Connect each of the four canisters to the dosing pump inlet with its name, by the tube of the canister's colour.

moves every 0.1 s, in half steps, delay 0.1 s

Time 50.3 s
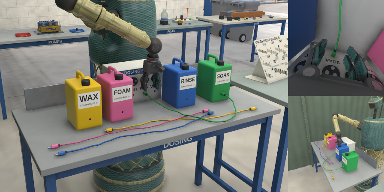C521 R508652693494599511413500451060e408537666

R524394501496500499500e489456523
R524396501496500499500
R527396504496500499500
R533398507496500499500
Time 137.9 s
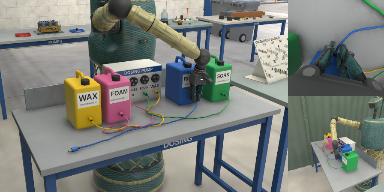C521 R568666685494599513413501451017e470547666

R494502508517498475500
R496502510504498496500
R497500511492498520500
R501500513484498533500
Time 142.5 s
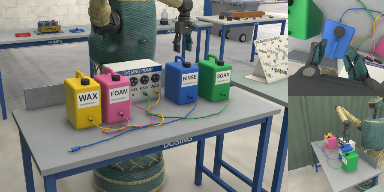C521 R549607716500600500413500451061e443505682

hold
hold
hold
R501516501500500500496
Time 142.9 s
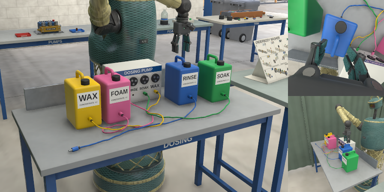C521 R549608717500600500413500451061e443505682

R503532503
R503542506
R501542504
R501540504
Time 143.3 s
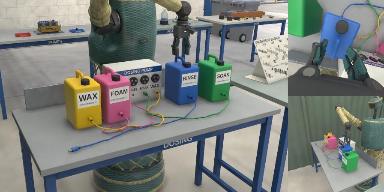C521 R549615718499600500413500451057e447508680

R501534504
R501522501
hold
hold
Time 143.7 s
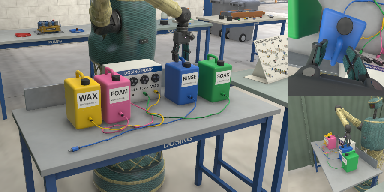C521 R550621718499600500413500451057e449509680

R500498503500502500484
hold
R500500500500500500500
R500500500
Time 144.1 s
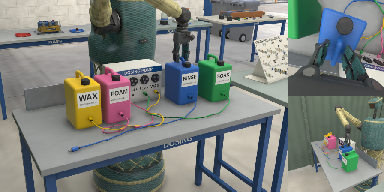C521 R550621718500600500412500452041e449509680

hold
R501500501500500500460
hold
hold
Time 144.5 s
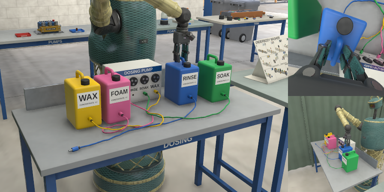C521 R550621718499600500413500452018e449509680

R501498501
hold
hold
R500490492
R499482479
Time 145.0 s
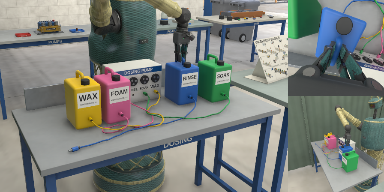C521 R549621718499600500413500452015e449509680

R493482462500498500500
R491484452
R493494456
R494500466
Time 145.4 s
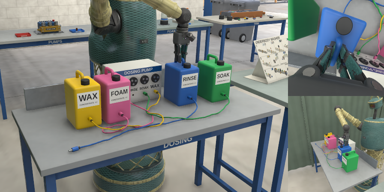C521 R548621711498600502414500450015e445512677

R499500482
R500498489
hold
hold
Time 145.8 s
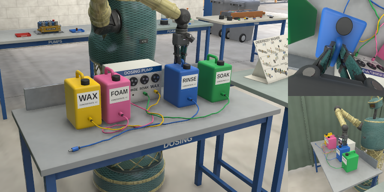C521 R548621709499600501413500450015e444512677

R500500500500500500500
hold
hold
hold
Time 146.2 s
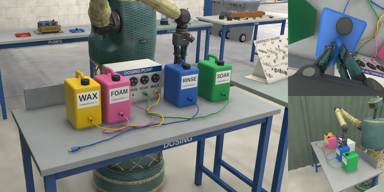C521 R548621709499600501413500450015e444512677

R500500500500500500517
hold
hold
R500500500
R500498500
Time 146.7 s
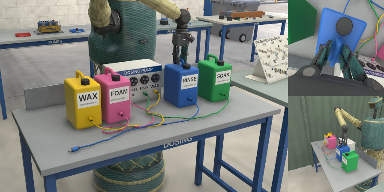C521 R548621709499600501413500450032e444512677

R500480497
R499456493499500499524
R489450477500496500500
R476458459500488500500
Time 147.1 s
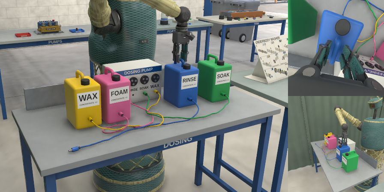C521 R548617708500600501413500450044e441511678

R462484434501480501500
R450514417501476501500
R445530411501474501500
R443530410501472501500
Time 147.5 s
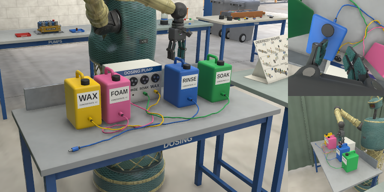C521 R539614692499600501423500437056e425517673

R445528411500472503500
R445530411500472503500e445550482
R446532410500472503500
R446530410500472503500
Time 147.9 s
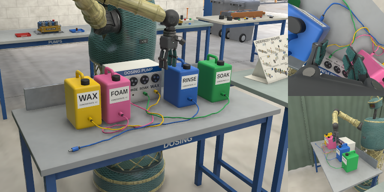C521 R527620672498600503438501422056e412528669

R445528411500474503500
R446528412500474503500
R446530412500472503500
R445530411500472503500
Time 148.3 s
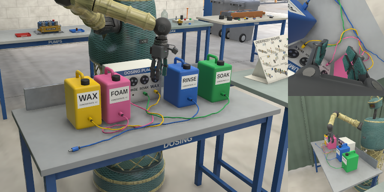C521 R515627652496600503455501411056e402536668

R443528412500472503500
R441528415500472503500
R438528418500472503500e465536499
R433528419499472501500
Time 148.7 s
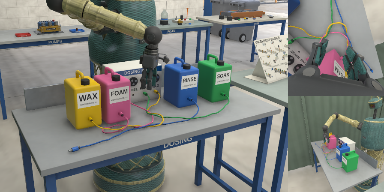C521 R503633633494600503475501403056e395544667

R431530422497472503500
R428528425499472504500
R426528429500474503500
R425528431500474503500
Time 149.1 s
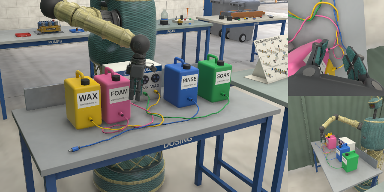C521 R487639615491600501496501400056e388550668

R424528429497472503500
R424526429497472503500
R424526429500472503500
R425528431500472503500
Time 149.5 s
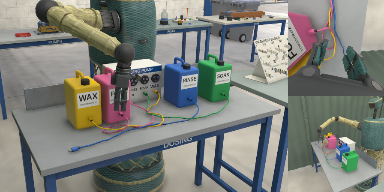C521 R470646599490600499517501401056e383555669

R424528429497472503500
R424528429497472503500
R425526431497472503500
R426526429497472503500e490532499
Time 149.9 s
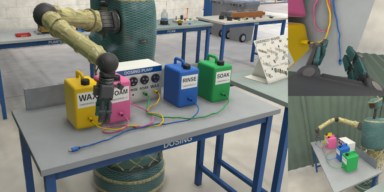C521 R456651585489599497535501406056e380559669

R429530432499474501500e496534496
R433536439499476501500e503526494
R453540456497478503500
R476542476496480501500
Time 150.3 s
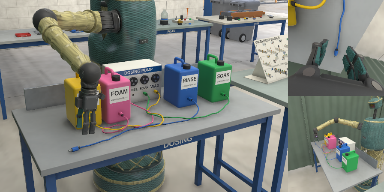C521 R440659570489599495553501415056e380566668

R493528490497486500500
hold
hold
hold
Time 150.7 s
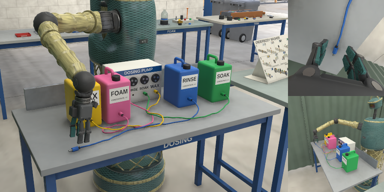C521 R437665567489599492562501421056e381569667

hold
hold
hold
R504496501
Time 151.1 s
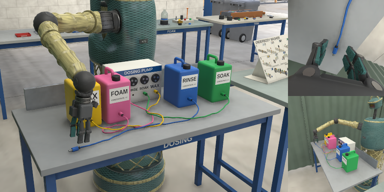C521 R437665567489599492561500421056e381569667

hold
hold
hold
R503514503499500501471
R506530503
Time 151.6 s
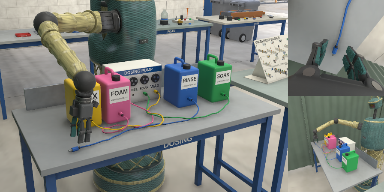C521 R437665567489599492561500421056e381568667

R506534503
R506528503
R504522501
R503518503
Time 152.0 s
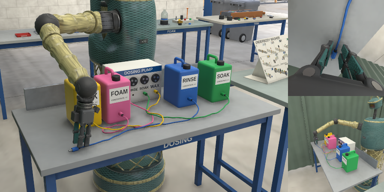C521 R438672567489599492561500421027e383571666

R501514501
R500508500500502500496
R500504500
R501504501500500500500
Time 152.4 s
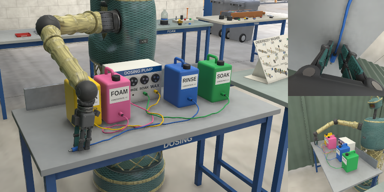C521 R438675567489599492561501420023e384572665

hold
R500502503500500500477
hold
R500502503
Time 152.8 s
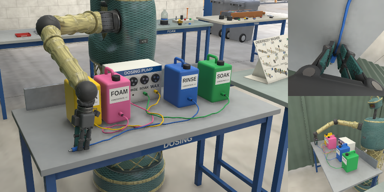C521 R438675567489599492561500421017e384572665

hold
hold
hold
R500480503500506500500
R503454503500514500500
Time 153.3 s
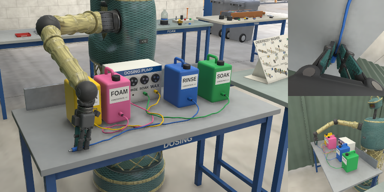C521 R438675567489599492560500420017e383572665

R506424503500522500500
R513412510500528500500
R535422530500532500500
R558446549501534501500
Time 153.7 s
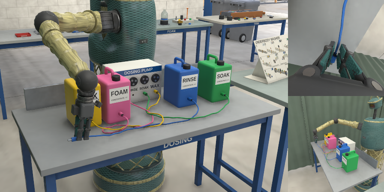C521 R439662568488599493548500412017e382566667

R574472559501534501500
R582490568501532501500
R584498572500530500500
R585498573500530500500
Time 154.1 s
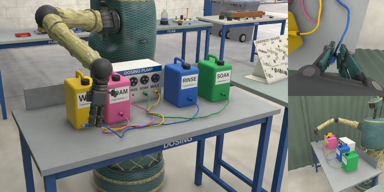C521 R453654580486599497524500403017e384560667

R586496572501530499500
R585498571501532499500
R584500572501532499500e530494490
R582500571500530500500
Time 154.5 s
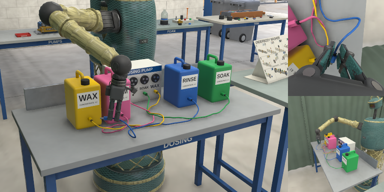C521 R473654598486599500498500400017e391556665

R582500571500530500500
R585498571500530500500
R584498575501530499500
R578498578501530499500
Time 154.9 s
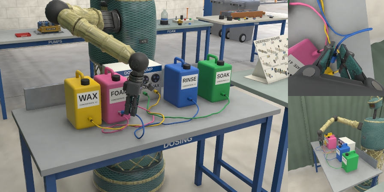C521 R489654612486599503478500402017e398554663

R567500583501532499500
R557502590500534500500
R543504599500534500500
R526504605501534499500
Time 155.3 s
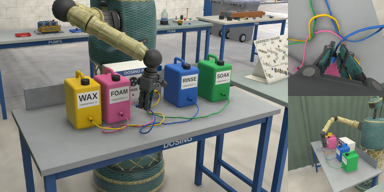C521 R505655633487599506452499412017e407549662

R507504606501534499500
R492506607501534499500e472494509
R485508606501532499500e469498509
R480512605500530500500e472496509
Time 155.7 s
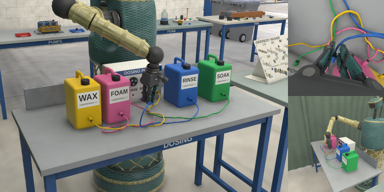C521 R505656653489599509434500425017e404547664

R476522598500530500500
R472532588503528500500
R472532565503524500500
R476528544500518500500
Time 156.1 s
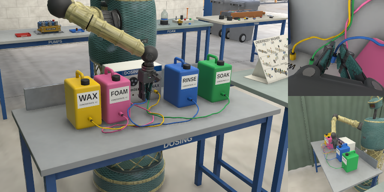C521 R500661674492599511419500442017e399547665

R489516523
hold
hold
R500500500
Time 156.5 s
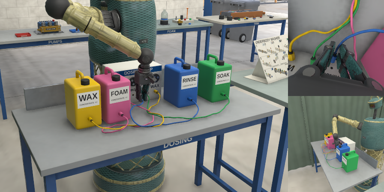C521 R497665680492599512414500449017e397548665

hold
hold
R500500500
hold
hold
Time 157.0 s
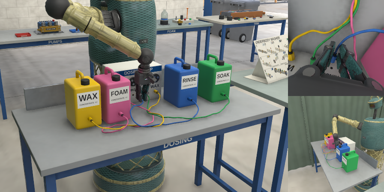C521 R497665680492599512414500448017e397548665

R487500507
R479500516
R480500517
R489500514
